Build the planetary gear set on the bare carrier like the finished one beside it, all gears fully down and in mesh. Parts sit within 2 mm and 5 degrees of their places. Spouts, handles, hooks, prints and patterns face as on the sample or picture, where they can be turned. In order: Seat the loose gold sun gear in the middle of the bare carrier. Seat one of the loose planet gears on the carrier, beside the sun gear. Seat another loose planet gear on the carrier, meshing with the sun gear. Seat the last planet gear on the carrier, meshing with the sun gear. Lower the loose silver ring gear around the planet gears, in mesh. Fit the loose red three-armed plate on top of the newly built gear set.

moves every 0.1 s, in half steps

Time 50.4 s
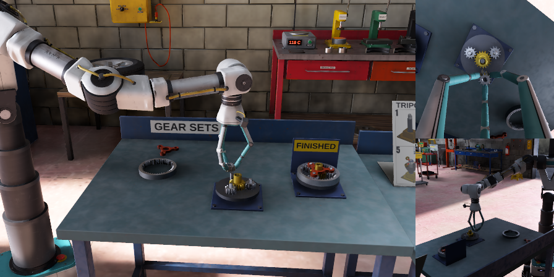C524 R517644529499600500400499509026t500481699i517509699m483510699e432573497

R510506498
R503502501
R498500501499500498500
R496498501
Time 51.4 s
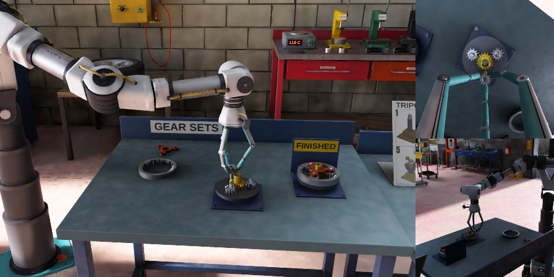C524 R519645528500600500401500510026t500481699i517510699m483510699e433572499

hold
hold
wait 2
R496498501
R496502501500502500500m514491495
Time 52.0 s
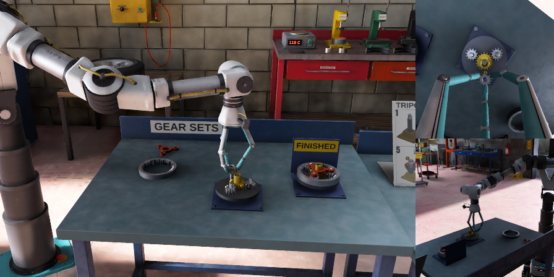C524 R518645528500600500401500510026t500481699i517510699m483510699e433573498

R498506501500504500500
R498510501
R496510501
R496510501
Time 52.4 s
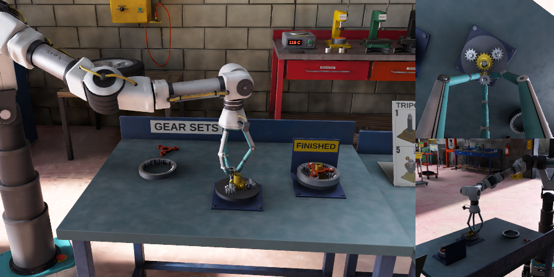C524 R518648528500600500401500512026t500481699i517510699m483510699e433573499

R496510501
R496510501
R496510501
R496510500
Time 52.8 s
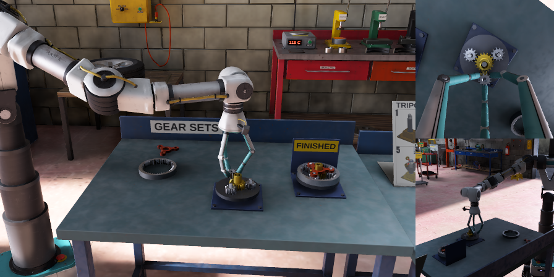C524 R518650528500600500401500512026t500481699i517510699m483510699e433574499

R496510500
R496510500
R496510501499498498500
R496510501
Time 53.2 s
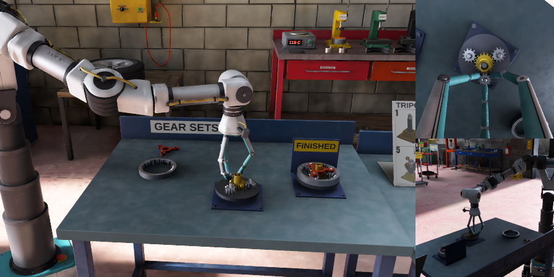C524 R518653528500600500401500511026t500481699i517510699m483510699e433575500

R496510501
R496508500
R496506500
hold
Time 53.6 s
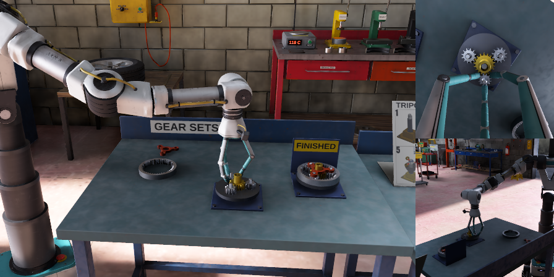C524 R518654528500600500401500511026t500481699i516510699m483510699e432575500

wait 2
Rt500506498i492495497m508496497
R498496501t500501500i500500501m501500500
R498494501t500499500i501500500m499500500
R496488501t500499500i501501500m499501500
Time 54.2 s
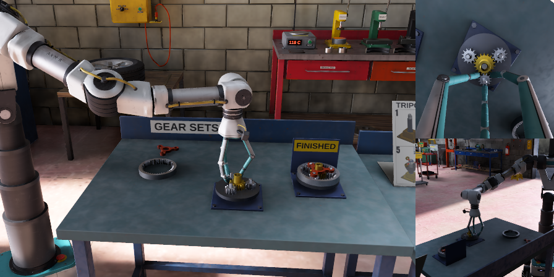C524 R518654528500600500401500511030t500479699i518511700m481511699e432575500

R494476502t500498500i501501500m498501500
R489462504500500500500t500497500i502501500m498501500
R473446512t500490500i509505500m492504500
R454438526t500486500i513507500m488507500
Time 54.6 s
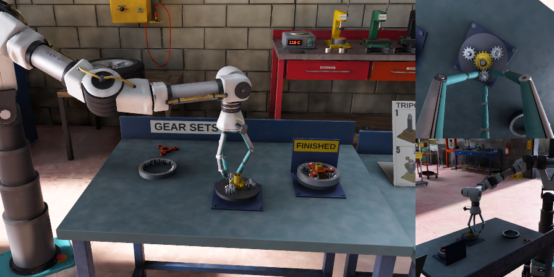C524 R516648530500600500401500511043t500472699i524514700m476514699e432574498

R427448540t500483501i516509500m485509501e475512460
R406466552t500483501i515508500m485509501
R391490562t500483500i515508500m485509500
R387504564t500483500i515509500m485509500
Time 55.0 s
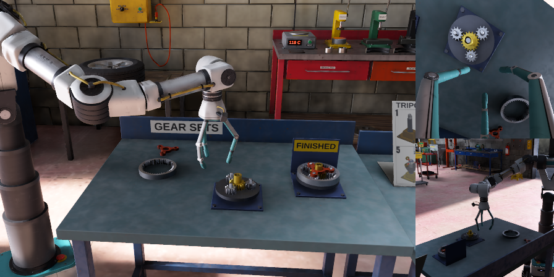C524 R501643538501600500401501511088t500449700i543525700m457525700e427577490

R386512566t500483500i515509500m484509500
R385516564t500483500i515509500m484509500
R386518566t500484500i515509500m485509500
R385518564t500488500i512507500m489506500
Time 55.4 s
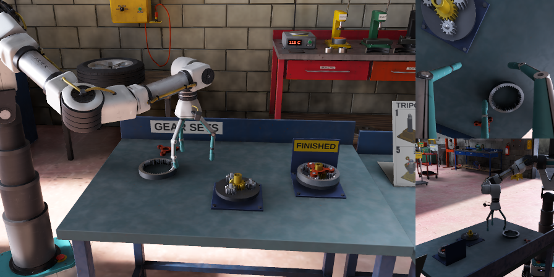C524 R482647549501600500401501511134t500427700i563537700m436537700e421580485

R387518564
R389520563m498501499e476532498
R397522560
R409522553
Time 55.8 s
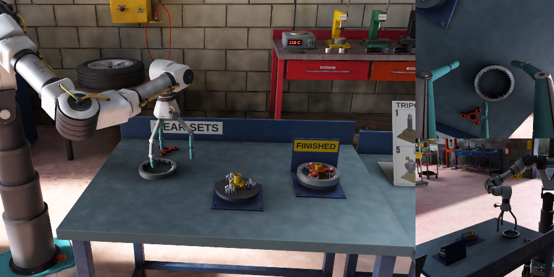C524 R464650560501600500401501511142t500423700i567539700m433538699e417585484

R428520542
R445520529
R465518520
R477516513
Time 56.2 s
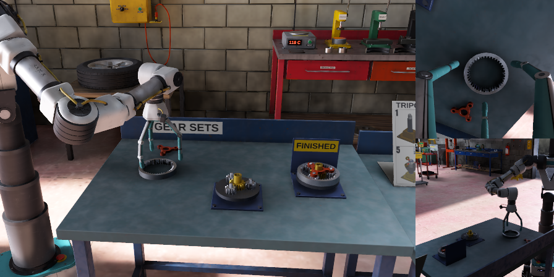C524 R456654565500600500401500511142t500423700i567539700m433538699e415589486

R488510507
hold
R496500501
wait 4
R500498500
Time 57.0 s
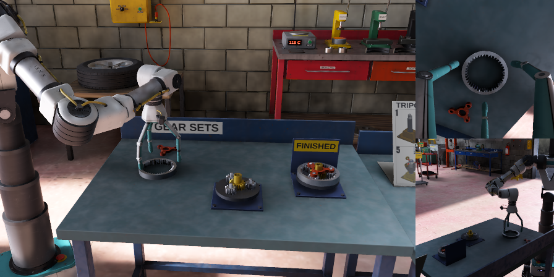C524 R455655565500600500401500511142t500423700i567539700m433538699e415590486

hold
hold
hold
hold
R498512501
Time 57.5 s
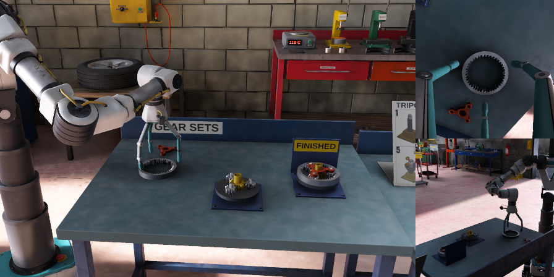C524 R455655565500600500401500511142t500423700i567539700m433538699e415590486

R498526501
R496536501
R496534501
R496526501
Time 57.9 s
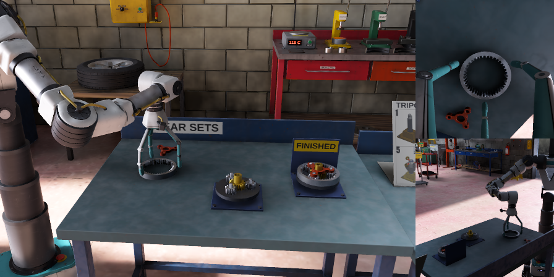C524 R455661565500600500401500511142t500423700i567539700m433538699e414591486

R496518501
hold
R498502501
R498500501
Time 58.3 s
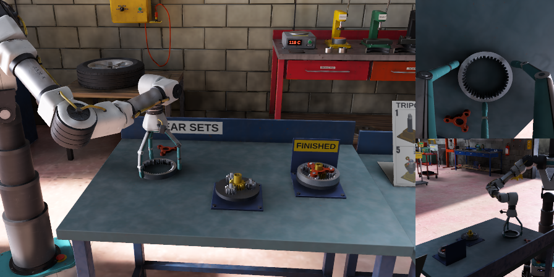C524 R455663565500600500401500511142t500423700i567539700m433538699e413592487

hold
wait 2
Rt500503499i497498499m505497500
hold
Rt500504500i497498500m505497501
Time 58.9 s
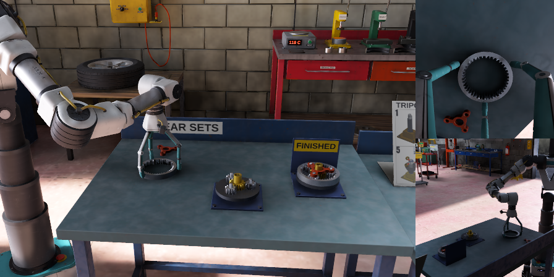C524 R455663565500600500401500511135t500425699i564537699m437536699e413592487

Rt500506500i495497500m505497500
Rt500506500m505497500
Rt500505500i500499500m500501500
Rt500506501i492496501m508496501
Rt500516501i478488501m522488501
Rt500525500i465480500m535479499
